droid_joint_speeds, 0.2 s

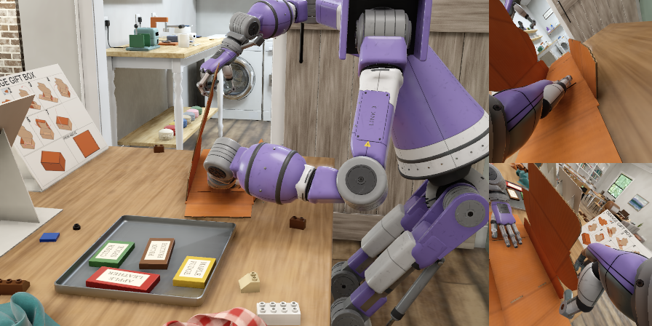R joints 136 63 -114 119 83 -45 18, 486 -169 971, -1 -2 -100, 76 65 -2, 27, tips 16 17 106, 17 74 106, 6 44 75, -10 40 66. L joints 27 30 -8 105 71 -75 -63, 399 150 751, 6 -17 -98, -25 95 -18, 30, tips 55 -104 74, 26 -143 98, 4 -154 101, -17 -144 97. Torso joints 415. Base. Camera 164 1384 1248, 15 -95 -29, -99 -16 1

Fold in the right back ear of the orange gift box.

[-0.14, 0.46, 0.01, 0.33, 0.55, -0.07, -1.38, 0.73, 0.000, 0.000, 0.000, -0.001, 0.007, 0.008, 0.000, 0.000, 0.000, 0.000, 0.000, 0.000, 0.00, 0.00, 0.00, 0.00, 0.00, 0.00, 0.00, 0.84, 0.000, 0.000, 0.000, 0.002, -0.006, -0.011, 0.000, 0.000, 0.000, 0.000, 0.000, 0.000, 0.000, 0.000, 0.000, 0.00]
